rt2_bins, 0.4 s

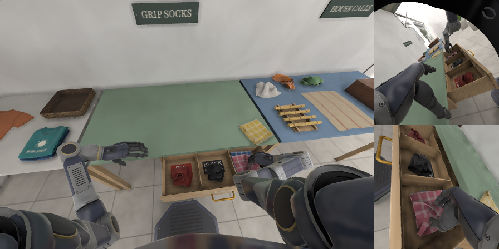R 317 -452 740, -2 -4 -100, 63 78 -4, 38, tips 15 20 124, 21 73 125, 4 74 125, -12 75 122, -27 77 109. L 370 209 918, 6 -42 -91, -11 90 -42, 96, tips 15 18 120, 21 -108 123, 4 -112 122, -12 -113 118, -28 -110 98. Base. Camera 107 -9 1491, 61 -7 -79, -12 -99 0

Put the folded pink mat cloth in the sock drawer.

0 124 137 127 127 130 149 150 128 128 128 128 128 128 128 128 128 128 128 128 128 128 128 128 128 128 128 128 128 0 128 128 128 128 128 128 128 128 128 128 128 128 128 128 128 128 128 128
